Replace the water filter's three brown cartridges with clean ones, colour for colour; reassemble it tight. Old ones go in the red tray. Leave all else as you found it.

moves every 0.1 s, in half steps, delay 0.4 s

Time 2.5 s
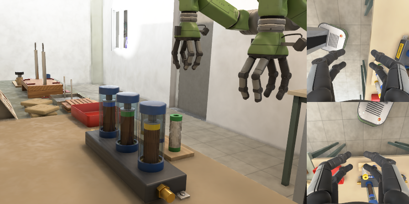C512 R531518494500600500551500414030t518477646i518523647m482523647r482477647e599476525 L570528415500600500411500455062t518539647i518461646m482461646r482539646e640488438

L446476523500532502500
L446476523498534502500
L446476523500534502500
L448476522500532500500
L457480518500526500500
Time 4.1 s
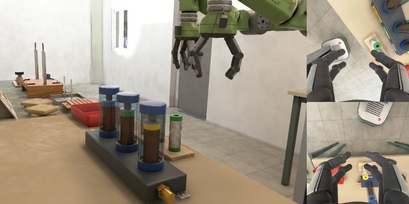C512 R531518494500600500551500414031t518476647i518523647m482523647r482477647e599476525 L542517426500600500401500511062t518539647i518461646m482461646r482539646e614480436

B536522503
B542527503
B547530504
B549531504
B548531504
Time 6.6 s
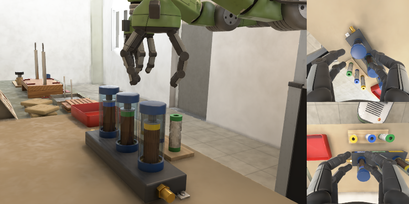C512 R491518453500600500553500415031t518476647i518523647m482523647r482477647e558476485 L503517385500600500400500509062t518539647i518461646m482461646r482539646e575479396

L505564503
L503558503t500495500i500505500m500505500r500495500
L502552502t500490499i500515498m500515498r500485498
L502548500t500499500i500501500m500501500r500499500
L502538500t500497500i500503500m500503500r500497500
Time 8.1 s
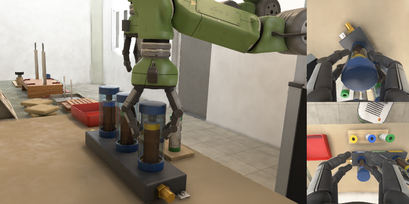C512 R491518453500600500553500415031t518476647i518523647m482523647r482477647e558476485 L503544386500600500400500509041t519531646i518474646m482476646r482529646e579492397

L499496496500450502500
L499496496500426502500
L499496496498404500500
L499496496498394500500
L501496496500394500500
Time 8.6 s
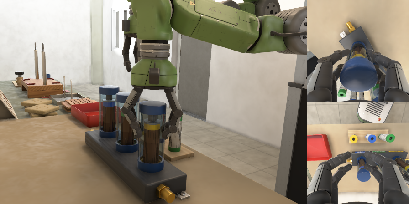C512 R491518453500600500553500415031t518476647i518523647m482523647r482477647e558476485 L503545386501600500400501494039t519529645i518474646m482477645r482526645e578491397

L501496496500394500500
L503496495498392500500
L503496495498394500500
L503496495498396500500
L505496497498394500500
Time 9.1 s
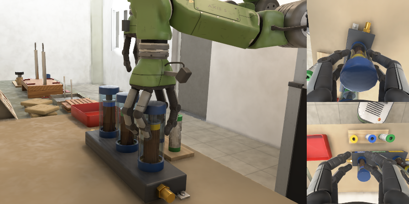C512 R491518453500600500553500415031t518476647i518523647m482523647r482477647e558476485 L502544386501600500442501418038t520528645i518474646m482477645r482526645e578486397

L505496497500392500500
L506496499500394500500e500488500
L506496499498394500500
L506496501498394498500
L506496501500394498500
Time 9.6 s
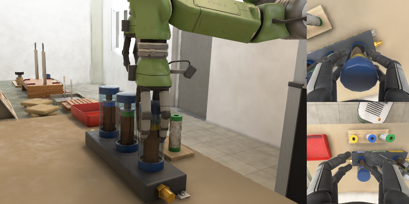C512 R491518453500600500553500415031t518476647i518523647m482523647r482477647e558476485 L502544386500600500537500407038t520528645i518474646m482477645r482526645e578482397

L506496501500394500500i501555462m501551464r501448466
L507496503500394500500e498494500
L505496503500394498500e496500501
L505496503500394498500
L503496503500394500500
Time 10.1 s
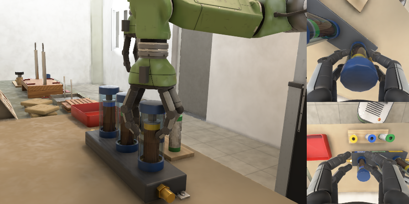C512 R491518452500600500553500415031t518476647i518523647m482523647r482477647e558476485 L502544385500600500598500480039t520528645i518474646m482477645r482526645e579478397

L503496505500396500500i501555462m501552464r501448466
L501494506500396500500
L501496504500398500500t499466485i501547473m501545474r501455476
L499496504500414500500t499486496i500521493m500519493r500480494
L499496504500438500500t500501500i500500501m500500501r500500501
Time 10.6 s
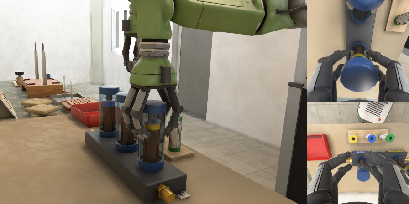C512 R491518452500600500553500415031t518476647i518523647m482523647r482477647e558476485 L502544385500600500571500571038t520528645i518474646m482477645r482526645e579476397

L499496504502464500500t500501500i500499500m500499500r500501500
L498496502502484500500t500502500i500499500m500499500r500501500
L498498502500498500500i500499499m500500499r500501499
L498498502500510502500t500504500i500495500m500496500r500505500
L498498502500548502500t499507500i500491500m500490500r500508500
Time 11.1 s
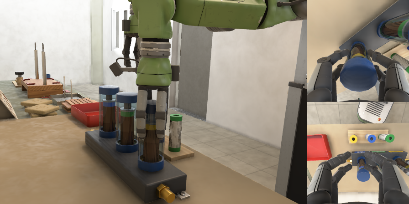C512 R491518453500600500553500415031t518476647i518523647m482523647r482477647e558476485 L503544385500600499503501600043t520530646i518472647m482474646r482528646e578473397

L500498502500588500500t499505500m500488500r500509500
L502500502500606500500t499502501i500496500m500492500r500505500
L502498502500610500500m500497500
L504500501500610500500r500500501
L502498500500610500500
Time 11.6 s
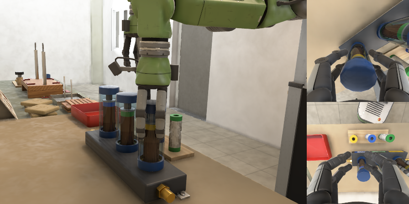C512 R491518453500600500553500415031t518476647i518523647m482523647r482477647e558476485 L502544385500600500524500597055t519536646i518465646m482468646r482534646e578474397

L502500500500610500500
L502498502500612500500m500501501
L502500502500610500500
L502500502500610498500
L502498500500610500500
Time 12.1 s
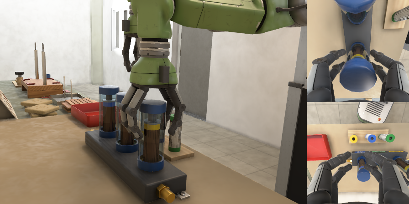C512 R491518453500600500553500415031t518476647i518523647m482523647r482477647e558476485 L502544385500600500596500528058t519537647i518463646m482462646r482538647e579478397

L502500500500610500500
L502500502500610500500
L500498502500610500500
L502498502500610500500
L502500502500612500500
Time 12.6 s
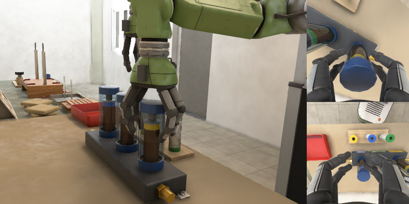C512 R491518453500600500553500415031t518476647i518523647m482523647r482477647e558476485 L502544385500600500572500431058t519537647i518463646m482463647r482537647e579482397

L502500500500612500500
L502498500500610500500
L502498502500610500500
L502500502500610500500
L502500502500610500500
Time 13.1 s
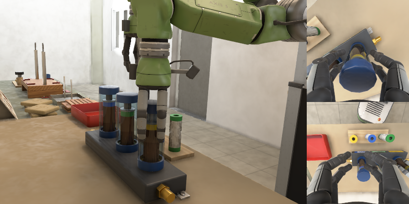C512 R491518453500600500553500415031t518476647i518523647m482523647r482477647e558476485 L502544386500600500476500403058t519537647i518463646m482463647r482537647e579486397

L502498500500606500500
L502498500500586500500
L502500502500556500500t500498500i500502500m500502500r500498500
L502500502500530500500t500492500i500508500m500508500r500492500
L502498502500512502500t500488500i500512500m500512500r500488500
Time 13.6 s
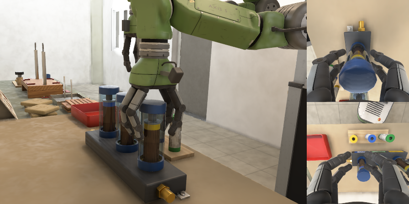C512 R491518453500600500553500415031t518476647i518523647m482523647r482477647e558476485 L502544386500600500404500471058t519537647i518463646m482463647r482537647e578490397

L500498500t500496499i500505499m500506499r500495499
L502498500500500500500t500483495i500525493m500525492r500475492
Lt500468486i500544478m500545477r500456478
Lt500457476i500555463m500556461r500444462
Lm500554463r500445463
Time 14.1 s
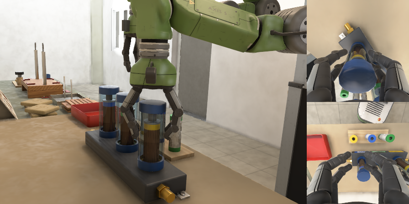C512 R491518453500600500553500415031t518476647i518523647m482523647r482477647e558476485 L502544386500600500400500509042t519529647i518470646m482471647r482530647e578491397

Lt499460477i500553464m500554463
L502496500500478500500t498461478r500447464
L502496500500434500500
L502496500498402500500t499465482i500549470m500550469r500452470
L502496500498392500500t499470486i500543477m500544476r500458477
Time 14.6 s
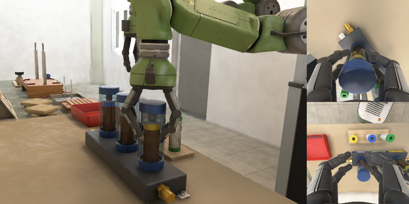C512 R491518453500600500553500415031t518476647i518523647m482523647r482477647e558476485 L502545386500600500400500509035t520525645i518474645m482474646r482526645e578491397

L502496500500388500500t499466483i500548472m500549471r500453472
L502496500500388500500t499463480i500552467m500553466r500449467
L502496500498390500500t499461478i500554464m500554463r500447464
L502496500498390500500
L502496500500390500500
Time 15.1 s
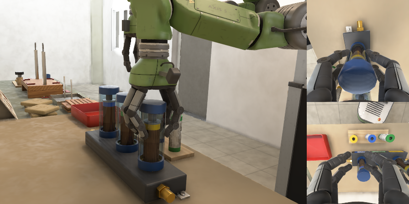C512 R491518453500600500553500415031t518476647i518523647m482523647r482477647e558476485 L502544386500600500420500440036t520525645i518474645m482474646r482526645e578487397

L502496500500388500500t498461478
L502496500498390500500
L502496502498390500500
L502496500500390500500
L500496500500388500500
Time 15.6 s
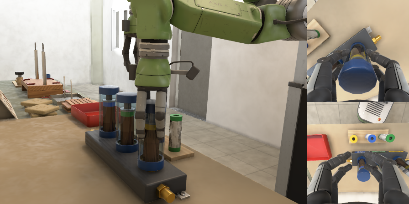C512 R491518453500600500553500415031t518476647i518523647m482523647r482477647e558476485 L502544386500600501512501401035t520525645i518474645m482474645r482525645e579483397

L500496500500388500500e496494499
L502496500500390500500e496500499
L502496500500390500500e496498499
L500496500500390500500e496500499
L502496500500390500500
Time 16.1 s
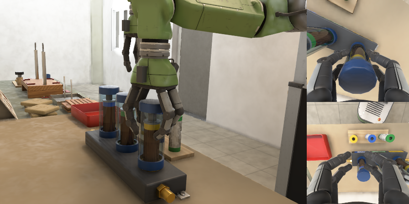C512 R491518453500600500553500415031t518476647i518523647m482523647r482477647e558476485 L502544386500600500592500461035t519525645i518474645m482474645r482526645e579479397

L502496500500390500500
L500496500500390500500
L502496500500388500500
L502496500500400500500t499476491i501534485m501535485r501466485
L502496500500424500500t500498500i500504500m500504500r500496500
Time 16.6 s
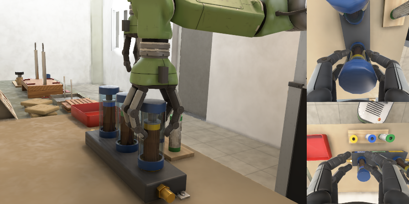C512 R491518453500600500553500415031t518476647i518523647m482523647r482477647e558477485 L502544386500600500580500560035t519525645i518474645m482474645r482526645e579478397

L502496500500452500500t500501500i500499500m500499500r500501500
L502498500500476500500t500501500i500499500m500499500
Lt500501499i500499499m500499499r500500499
L502498502500504500500t500501500i500498500m500498500r500501500
L502498502500528500500t499507500i500492500m500492500r500507500
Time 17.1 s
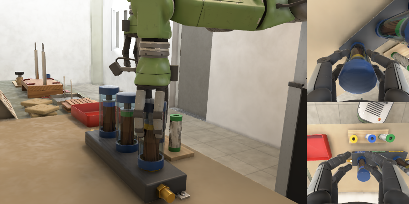C512 R491518453500600500553500415031t518476647i518523647m482523647r482477647e558477485 L502544386500600500506500600038t520527646i518473646m482473646r482528646e578474397

L502498500502568500500t499509501i500491501m500490501r500509501
L502500500502600500500t499507501i500493501m500493501
L502500502500610500500m500497500r500503500
L502500502500610500500
L502498502500610500500
